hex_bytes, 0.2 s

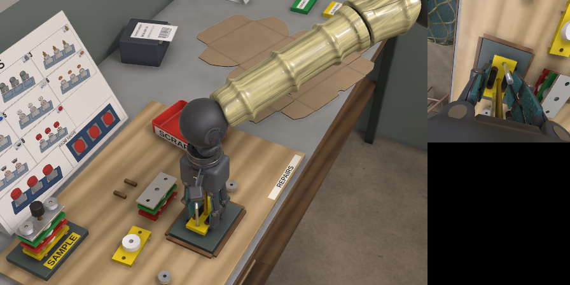R -23 920 801, 0 100 0, -88 0 48, 41. Camera 1774, -1 68 74, 100 1 0

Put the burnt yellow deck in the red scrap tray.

7FC80279C800800800B43
